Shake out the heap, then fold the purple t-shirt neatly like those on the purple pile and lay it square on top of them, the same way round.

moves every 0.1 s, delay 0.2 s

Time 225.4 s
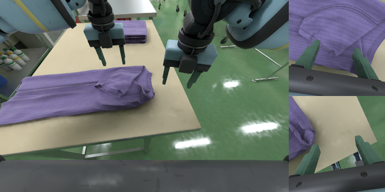C555 R526566308500600500598500478070e600523289 L471566338499600500599501515065e409524294 E500555

R481507501500490500500 L525508523500501499500
R482506501500490500500 L525509523
R482506502501490501500 L525509523
R481506502501490501500e485500505 L524508523
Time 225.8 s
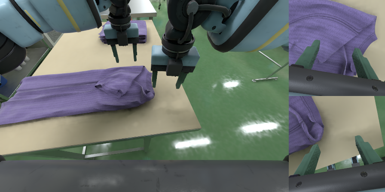C555 R518569308501600500600499493070e592525292 L482570348500600500599500514065e424526298 E500555

R482506501500491500500 L523507522
R484505501500492500500 L522507521
R489505500500494500500 L516506515
R495502500
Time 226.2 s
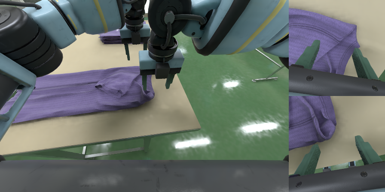C555 R510572309500600500600500508070e585526295 L492574358500600500599500514065e443528299 E500555

hold
hold
hold
L501500500500501500500
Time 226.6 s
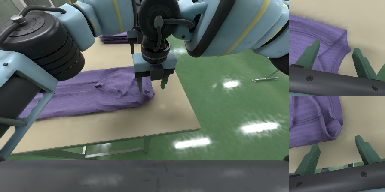C555 R507573309500600500599500514070e582526296 L496575361500600500599500514065e453529298 E500555

hold
L500500500
hold
R501500501
